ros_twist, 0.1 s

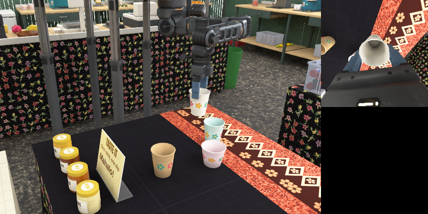R 551 -502 216, 0 0 -100, 22 98 0, 75. Camera 697 -1639 658, -24 88 -41, 96 27 1

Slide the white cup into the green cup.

twist: {linear: {x: 0.181, y: -0.046, z: 0.001}, angular: {x: -0.02, y: 0.00, z: -0.13}}
gripper: {position: 0.074}
